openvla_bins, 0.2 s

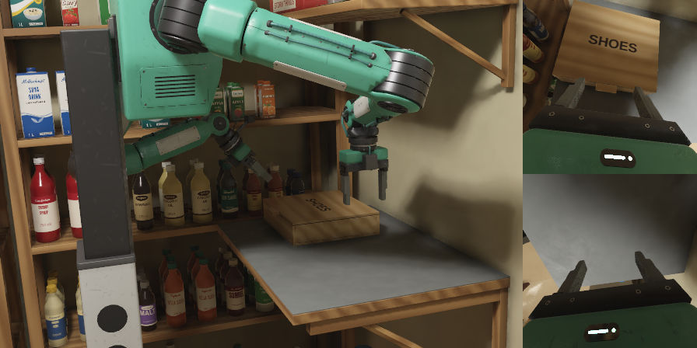R 254 58 1540, 6 98 20, 96 -11 27, 85. L 4 1 1847, 67 67 32, 28 18 -94, 85. Base. Camera 560, -5 -98 -20

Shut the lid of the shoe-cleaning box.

done
